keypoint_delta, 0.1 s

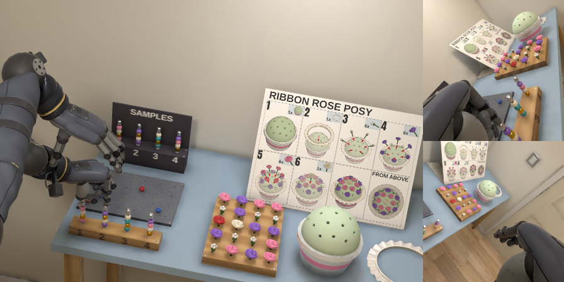R -152 800 1087, 0 100 0, 98 0 17, 96, tips 15 -12 123, 21 106 124, 4 106 125, -13 107 122, -28 104 102. L -134 1061 1288, 31 94 14, -85 33 -41, 0, tips 21 -44 81, 17 -49 125, 6 -44 75, -10 -40 66, -22 -38 60. Camera 1162, 6 56 83, 99 -11 0

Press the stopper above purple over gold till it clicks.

R502500501500500499500501499 L503493500498501501498502501t500500500i501502500m500501499r500501501l500500500
